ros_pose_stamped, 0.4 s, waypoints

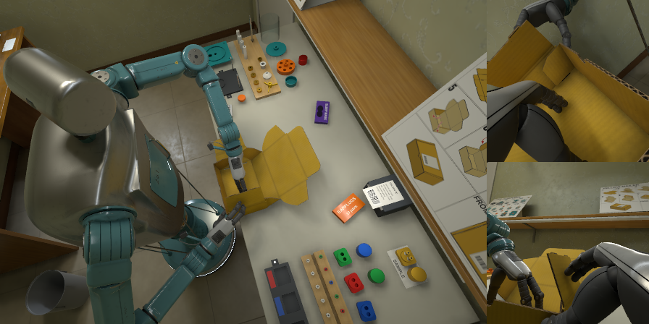R 309 -135 90, 46 73 -50, 78 -7 62, 71, tips 16 3 124, 21 89 125, 4 89 125. L 364 1 16, 1 -3 -100, 1 100 -3, 96, tips 16 9 123, 21 -106 124, 4 -106 126. Base. Camera 388 -440 993, 1 47 -88, 96 -26 -13
right_pose: {position: {x: 0.3093, y: -0.1348, z: 0.0904}, orientation: {x: -0.536, y: -0.681, z: -0.497, w: 0.052}}
right_gripper: {position: 0.0707}
right_thumb: {thumb_x: 0.0161, thumb_y: 0.0030, thumb_z: 0.1242}
right_index: {index_x: 0.0206, index_y: 0.0887, index_z: 0.1255}
right_middle: {middle_x: 0.0039, middle_y: 0.0887, middle_z: 0.1251}
left_pose: {position: {x: 0.3642, y: 0.0015, z: 0.0157}, orientation: {x: 0.004, y: 1.000, z: -0.013, w: 0.004}}
left_gripper: {position: 0.0960}
left_thumb: {thumb_x: 0.0158, thumb_y: 0.0090, thumb_z: 0.1230}
left_index: {index_x: 0.0210, index_y: -0.1058, index_z: 0.1242}
left_middle: {middle_x: 0.0042, middle_y: -0.1059, middle_z: 0.1256}
base: {forward: 0.0000, left: 0.0000, turn_left: 0.000}

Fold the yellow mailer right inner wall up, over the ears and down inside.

right_pose: {position: {x: 0.3086, y: -0.1189, z: 0.0900}, orientation: {x: -0.417, y: -0.801, z: -0.426, w: 0.056}}
right_gripper: {position: 0.0687}
right_thumb: {thumb_x: 0.0103, thumb_y: 0.0044, thumb_z: 0.1235}
right_index: {index_x: 0.0212, index_y: 0.0882, index_z: 0.1256}
right_middle: {middle_x: 0.0039, middle_y: 0.0886, middle_z: 0.1252}
left_pose: {position: {x: 0.3639, y: 0.0047, z: 0.0070}, orientation: {x: 0.001, y: 1.000, z: 0.002, w: 0.000}}
left_thumb: {thumb_x: 0.0159, thumb_y: 0.0077, thumb_z: 0.1232}
left_index: {index_x: 0.0211, index_y: -0.1058, index_z: 0.1244}
left_middle: {middle_x: 0.0023, middle_y: -0.1043, middle_z: 0.1268}
base: {forward: -0.0001, left: 0.0000, turn_left: 0.000}
